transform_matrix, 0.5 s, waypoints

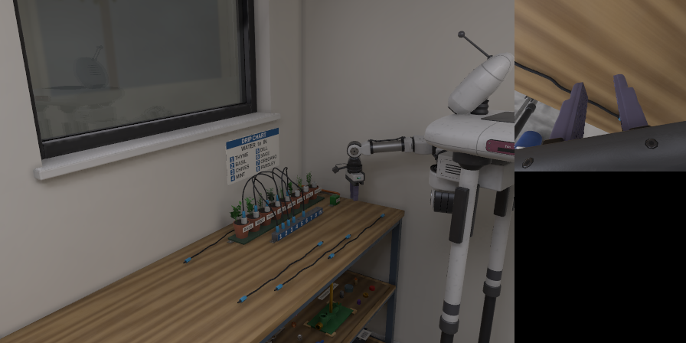R 727 -109 980, -1 -3 -100, 85 -52 0, 29. Base. Camera -434 1386 1660, 75 -60 -28, -63 -77 -3
matrix: 0.525 0.851 -0.014 0.727 0.851 -0.525 -0.027 -0.109 -0.030 0.003 -1.000 0.980; gripper: 0.029
base: 0.000 0.000 0.000

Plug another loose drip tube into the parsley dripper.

matrix: 0.140 0.989 -0.058 0.678 0.896 -0.151 -0.417 -0.171 -0.421 0.007 -0.907 0.961
